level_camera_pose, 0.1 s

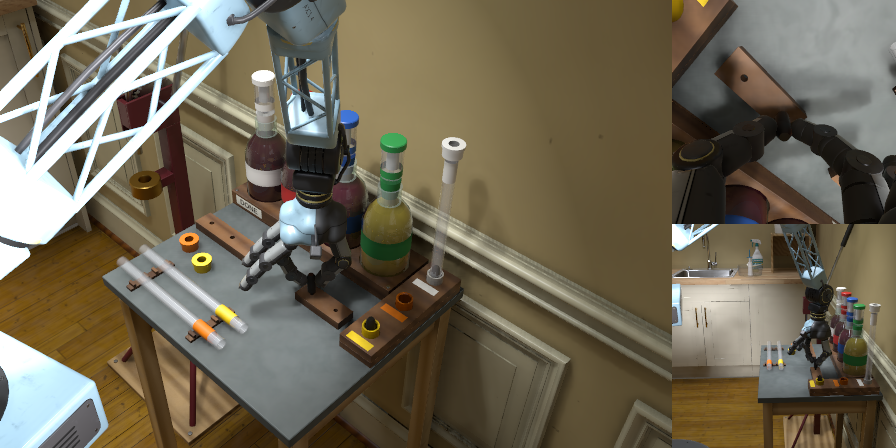R -31 870 916, -3 100 1, -100 -3 -2, 11, tips 0 -18 176, 30 115 165, 0 16 178, -30 115 165. Camera 935, 1 63 77, 100 -1 0
R492718479497600501400497498011t500500500i500500500m500500500r500500500

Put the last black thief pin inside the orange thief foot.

R494711479497600501400497499000t500507498i500492505m500491497r500492505
